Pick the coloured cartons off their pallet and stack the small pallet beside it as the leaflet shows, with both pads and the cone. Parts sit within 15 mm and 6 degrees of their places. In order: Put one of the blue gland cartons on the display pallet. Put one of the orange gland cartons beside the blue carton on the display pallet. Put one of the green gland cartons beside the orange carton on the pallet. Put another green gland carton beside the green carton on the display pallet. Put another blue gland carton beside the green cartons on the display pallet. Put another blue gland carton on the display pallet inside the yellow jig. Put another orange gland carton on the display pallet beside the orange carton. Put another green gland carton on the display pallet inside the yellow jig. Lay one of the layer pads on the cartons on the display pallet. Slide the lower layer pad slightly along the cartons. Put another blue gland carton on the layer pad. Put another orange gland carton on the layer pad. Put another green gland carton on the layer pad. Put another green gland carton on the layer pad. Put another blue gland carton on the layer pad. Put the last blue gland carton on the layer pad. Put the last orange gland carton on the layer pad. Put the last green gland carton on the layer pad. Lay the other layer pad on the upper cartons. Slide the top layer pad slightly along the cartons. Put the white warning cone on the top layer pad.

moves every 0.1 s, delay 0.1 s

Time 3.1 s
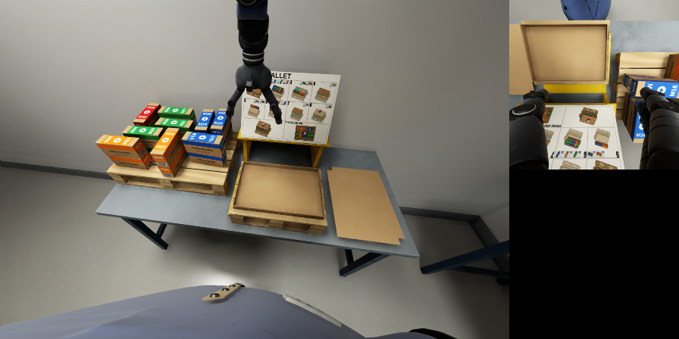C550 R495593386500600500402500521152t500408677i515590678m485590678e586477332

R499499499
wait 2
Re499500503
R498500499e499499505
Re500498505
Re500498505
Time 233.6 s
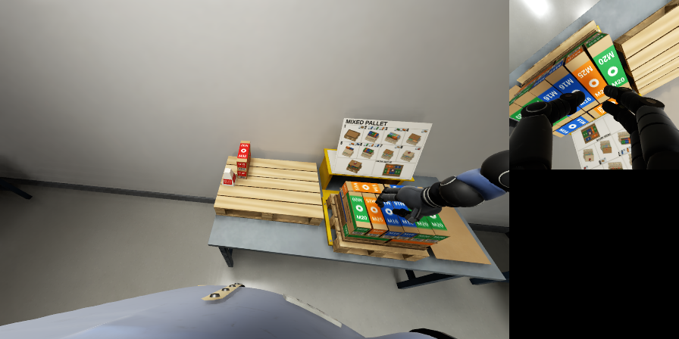C550 R625657329504594535427479566030t500473676i515525678m485525678e690548223

B502465493
B502463493
B501461493
B501459493
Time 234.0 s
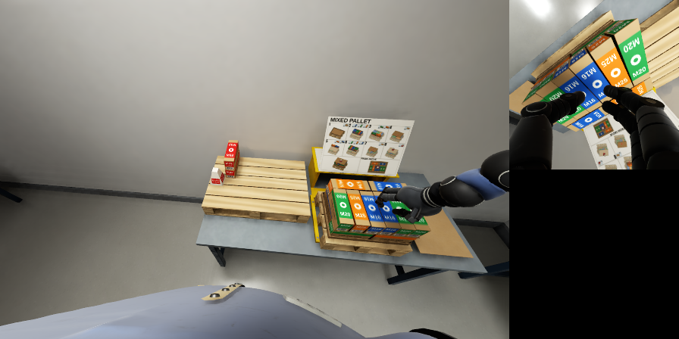C550 R625657329504594535427479566030t500473676i515525678m485525678e689548223

B502457493
B502456492
B502455492
B502454492
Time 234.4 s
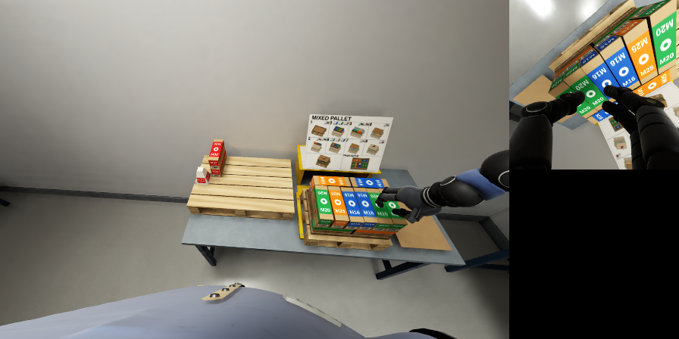C550 R625657329504594535427479566030t500473676i515525678m485525678e689548223

B502453492
B502453492
B502454492
B502454491
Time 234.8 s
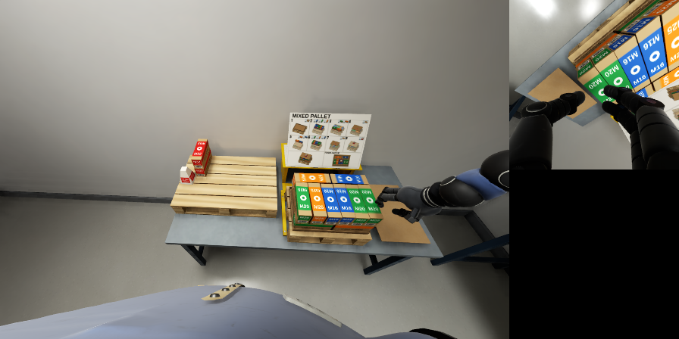C550 R625657329504594535427479565030t500473676i515525678m485525678e691548222

B502454491
B502455492
B502457493
B502458493
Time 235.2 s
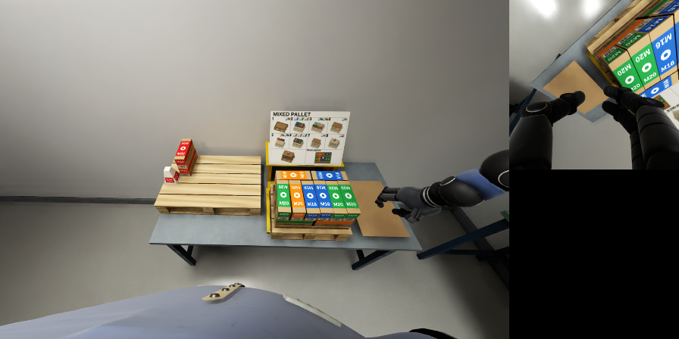C550 R625657329504594535427479565030t500473676i515525678m485525678e688548223

B502460493
B502462493
B502464493
B501466494
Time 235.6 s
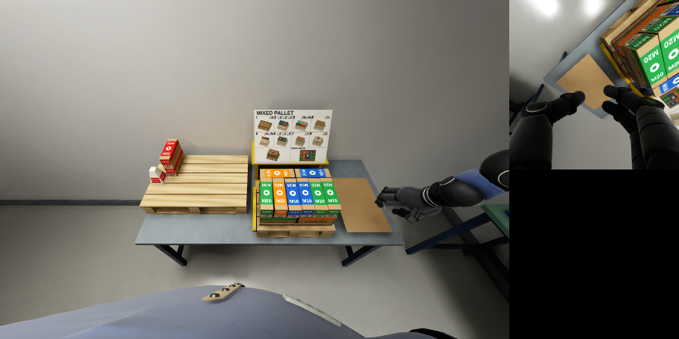C550 R625657329504594535427479565030t500473676i515525678m485525678e689548224

B501468494
B501471495
B501475496
B501478496
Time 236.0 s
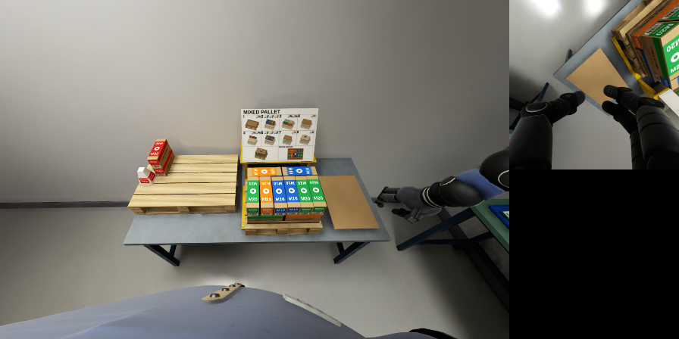C550 R625657329504594535427479565030t500473676i515525678m485525678e689548223

B501480496
B501484497
B501488498
B501491498
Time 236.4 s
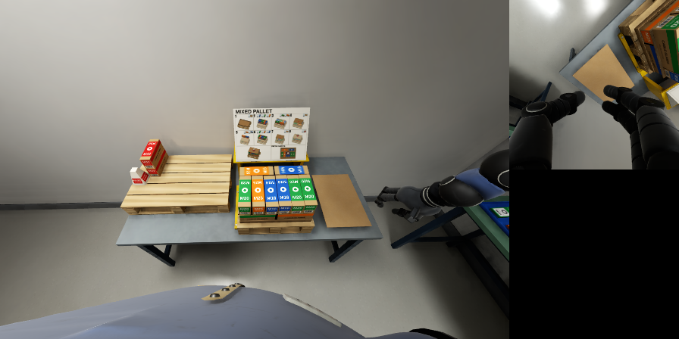C550 R625657329504594535427479565030t500473676i515525678m485525678e690548223

B500495499
hold
hold
hold
